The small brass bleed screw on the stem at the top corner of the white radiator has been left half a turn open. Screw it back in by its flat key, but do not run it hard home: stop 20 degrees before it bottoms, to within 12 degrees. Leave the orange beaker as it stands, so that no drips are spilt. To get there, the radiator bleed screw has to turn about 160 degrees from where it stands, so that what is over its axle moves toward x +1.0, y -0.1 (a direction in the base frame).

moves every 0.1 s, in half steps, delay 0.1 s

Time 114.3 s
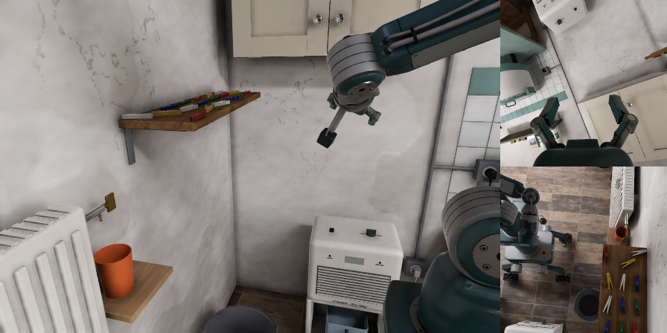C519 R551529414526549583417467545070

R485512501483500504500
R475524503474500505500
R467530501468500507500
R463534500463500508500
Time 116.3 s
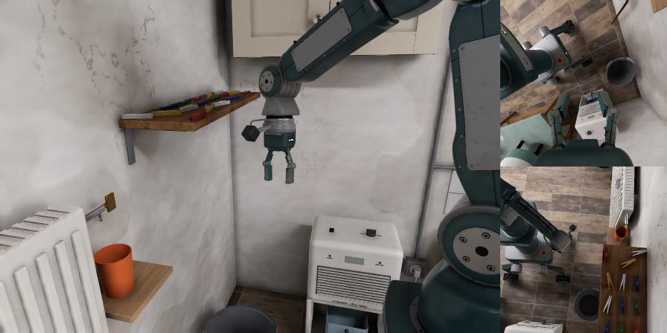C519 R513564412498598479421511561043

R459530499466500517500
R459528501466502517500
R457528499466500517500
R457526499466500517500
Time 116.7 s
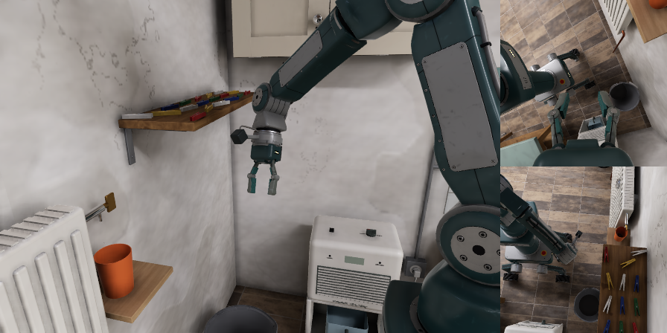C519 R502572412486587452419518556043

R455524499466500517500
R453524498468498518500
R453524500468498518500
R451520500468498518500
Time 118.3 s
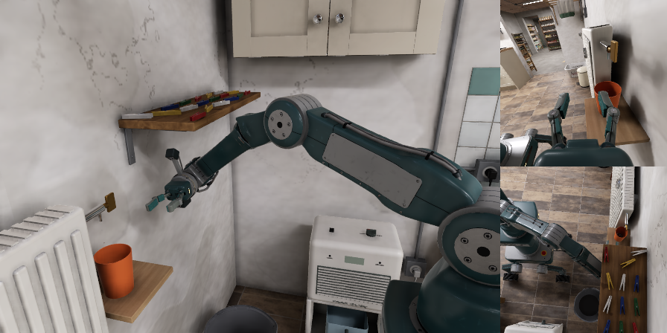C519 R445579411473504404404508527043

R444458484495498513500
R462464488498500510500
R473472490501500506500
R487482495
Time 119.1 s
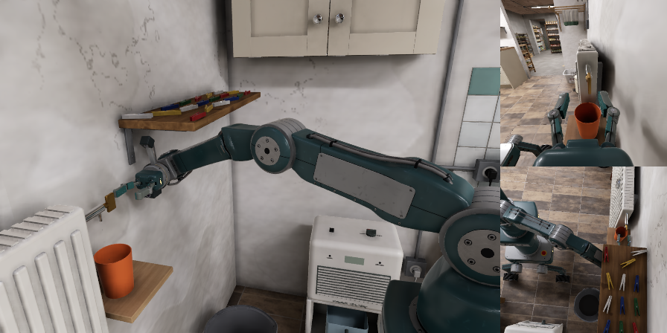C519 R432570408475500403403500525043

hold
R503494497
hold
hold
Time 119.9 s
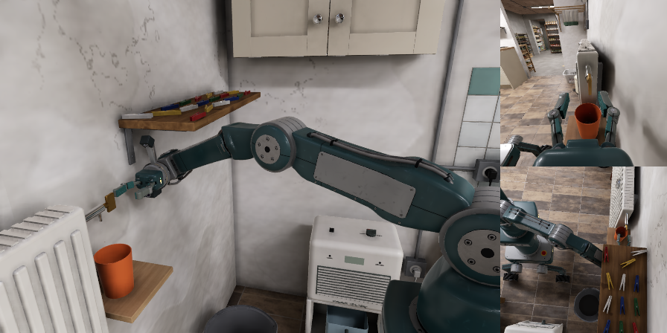C519 R433570408475500403403500525043

hold
hold
hold
hold
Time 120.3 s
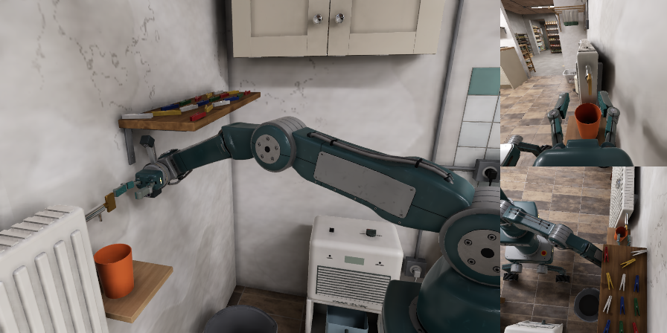C519 R433570408475500403403500525043

hold
hold
hold
hold
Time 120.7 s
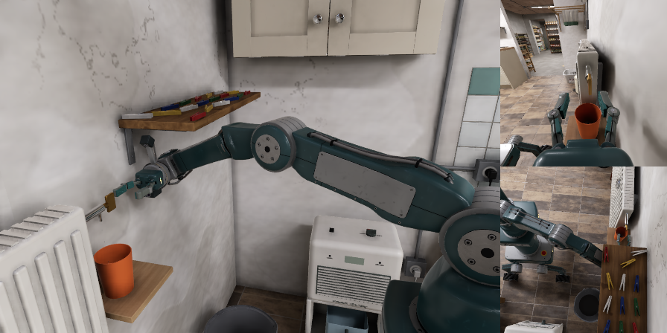C519 R433570408475500403403500525043

hold
hold
hold
hold
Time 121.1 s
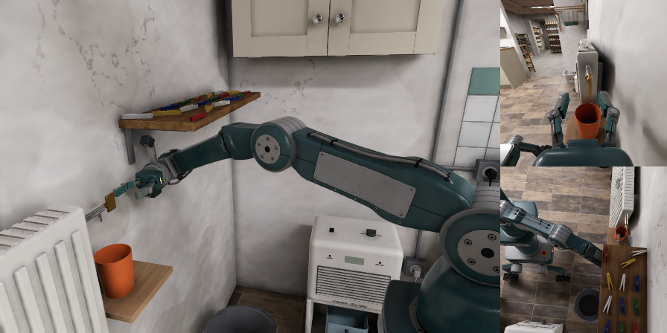C519 R433570408475500403403500525043

hold
hold
R494498490
R487500483
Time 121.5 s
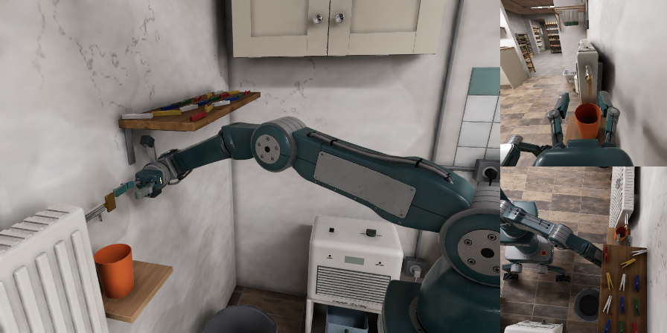C519 R432570408475500403403500525043

R483500474
R484498472
R486498468
R492498472
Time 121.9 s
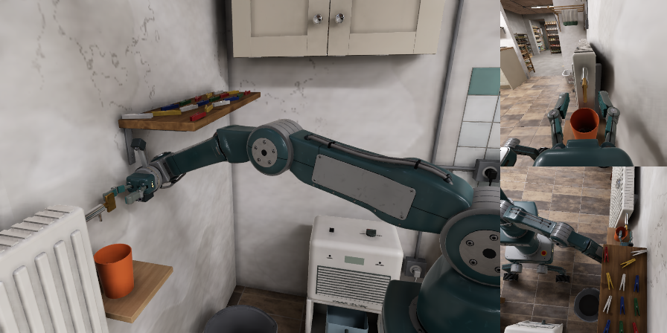C519 R429570403475500403403500525043

R496496479
R499496487
hold
hold
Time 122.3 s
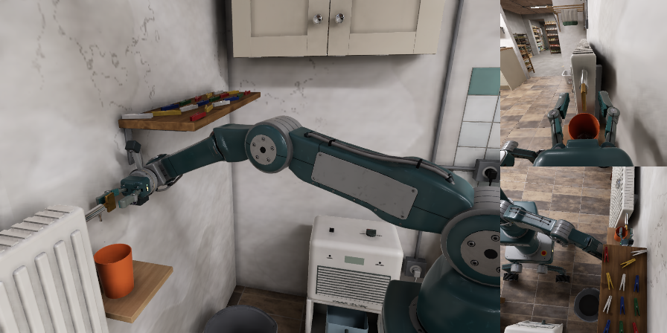C519 R427570399475500403403500525043

hold
hold
hold
R502498498502500500460
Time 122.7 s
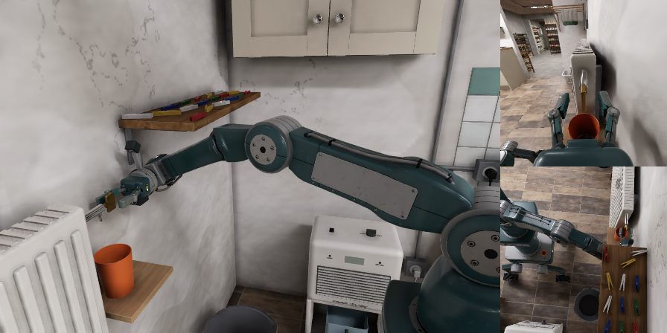C519 R427570399475500403403500525043

R502498498500500500460
R502496498500500500460
R502496498500500500466
hold
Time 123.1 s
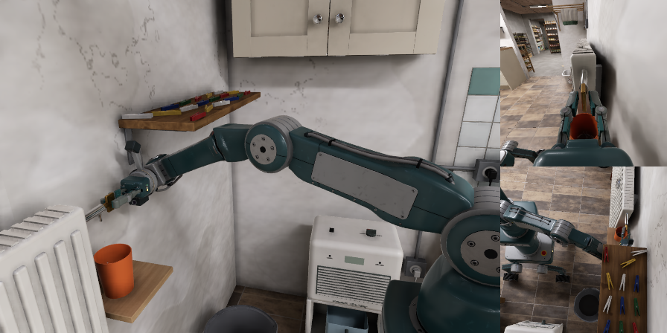C519 R427570399475500403403500525008

hold
R502496498499500494500
R502496498494500480500
R502496498490500461500
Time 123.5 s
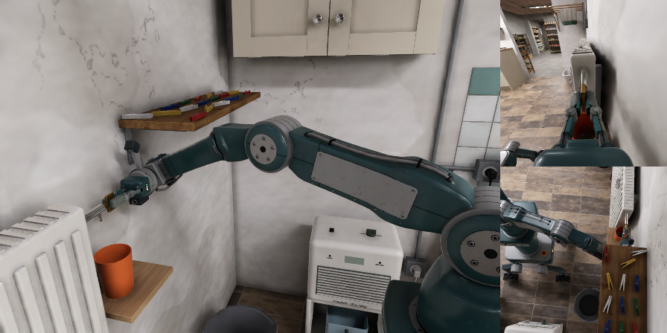C519 R427570399475500403403503525006

R502496498484500439500
R502496498479500426500
R502496498477500415500
R502498498476500411500
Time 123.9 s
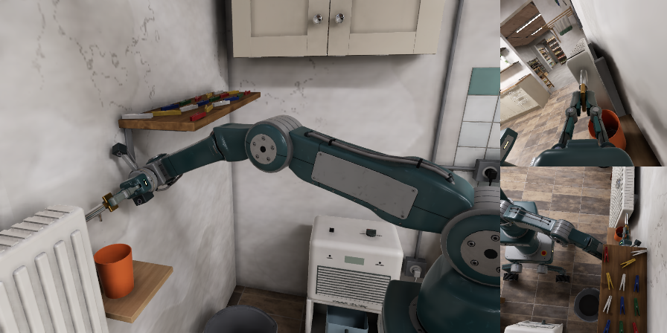C519 R427570399475500403419556521006

R502498498475500409500
R500498498475500409500
R500498498476500411500
R500498498477500409500
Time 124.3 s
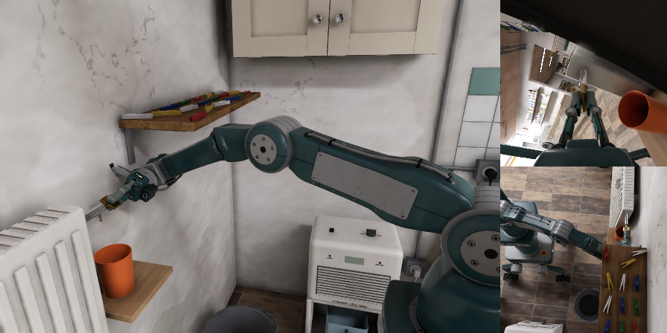C519 R427570399475500403464593509006

R500498498477500409500
R500498498477500409500
R500498498477500409500
R500498498477500409500
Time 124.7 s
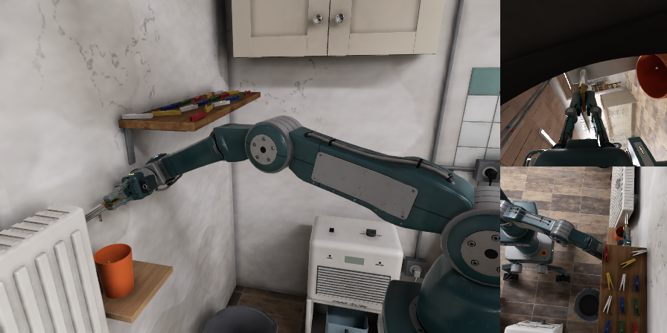C519 R427570399475500403537592491006

R500498498477500409500
R502498498477500415500
R502500498481500426500
R502500498486500444500
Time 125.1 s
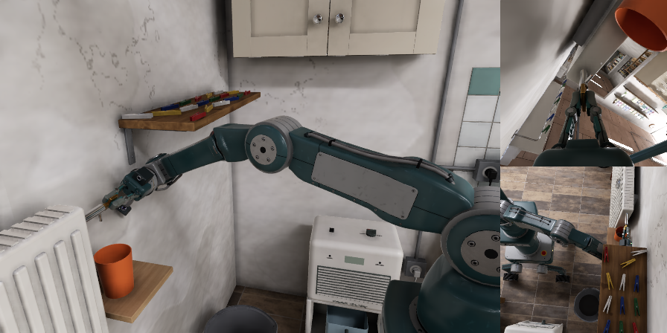C519 R427570399476500403582553479006

R502500498490500461500
R502500498493500476500
hold
R502500498499500496500
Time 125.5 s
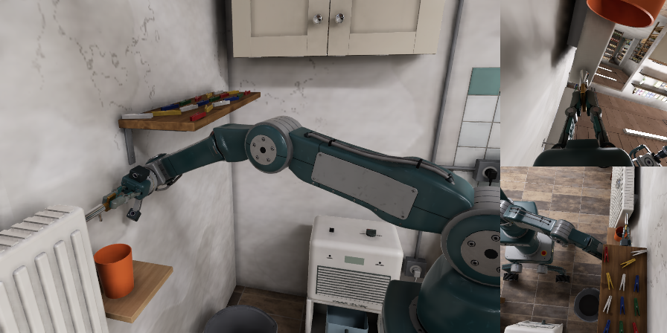C519 R427570399475500403591535477006

R502500498500500498500
hold
R502496498500500500500
hold
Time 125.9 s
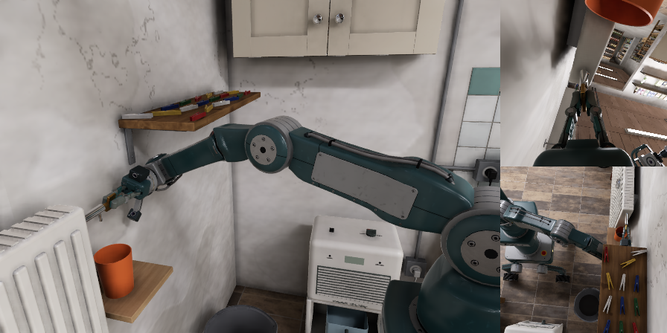C519 R427570399475500403591535477006

hold
hold
R502496498500500500537
hold
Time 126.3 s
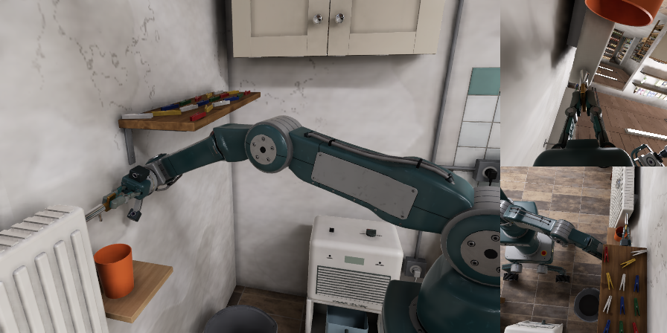C519 R427570399475500403591535477007

hold
hold
hold
hold
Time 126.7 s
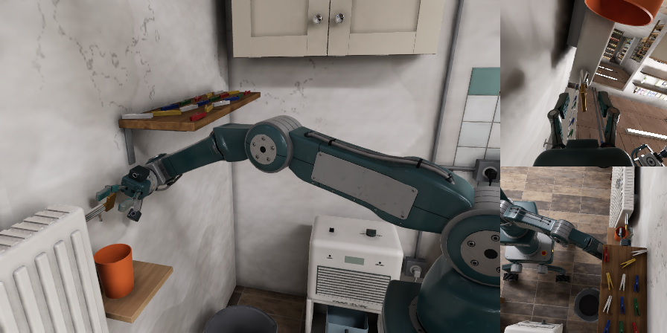C519 R427570399475500403591534477043

R503498503
R505498513
R510500529
R518502547
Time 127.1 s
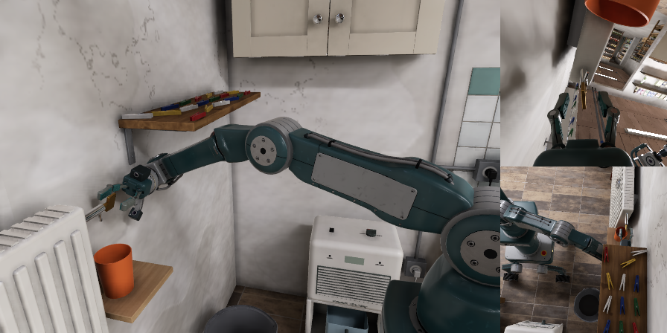C519 R428570401475500403591535477043

R530510558
R547524557
R559538550
R556538535
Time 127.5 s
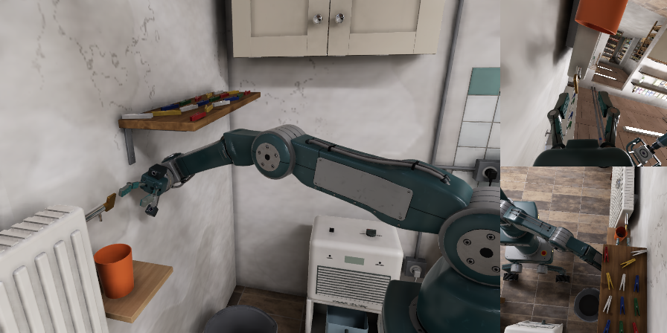C519 R435574413475500403591534477043

R543530520
R523514507
hold
hold
